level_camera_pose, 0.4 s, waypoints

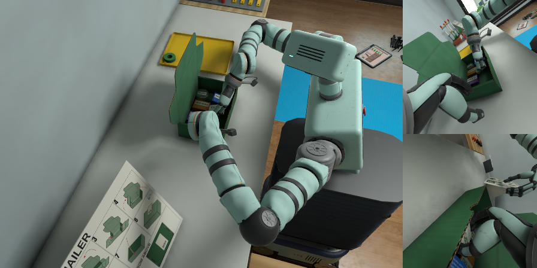R 68 972 846, -38 91 14, -34 0 -94, 37, tips 13 12 104, 18 60 105, 4 63 105. L 24 870 647, 9 100 1, 16 0 -99, 40, tips 13 -13 104, 17 -66 105, 3 -66 105. Base. Camera 1812, 1 80 60, 100 -1 0
R517743461462591514466500406037t500500500i500500500m500500500 L506718412509600501516500401040t500500500i500500500m500500500 B500500500

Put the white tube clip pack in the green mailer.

R517748461461591514466500406023t503520496i498485496m500494498
